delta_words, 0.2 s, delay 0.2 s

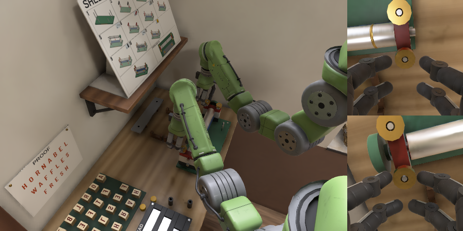R 155 742 849, 0 100 0, -58 0 -81, 28, tips 19 -22 145, 18 22 146, -18 11 142, -18 -11 142. L 38 726 575, 0 100 0, -52 0 -85, 31, tips 19 24 146, 18 -23 146, -18 -23 146, -18 23 147. Base. Camera 1678, 1 71 71, 100 -2 0

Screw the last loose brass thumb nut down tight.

R left 1 near 1 ccw 5 open 2t499500501i500501500m500511504r500489504 L right 0 open 1t500500500i500499500m500500500r500500500 B500500500
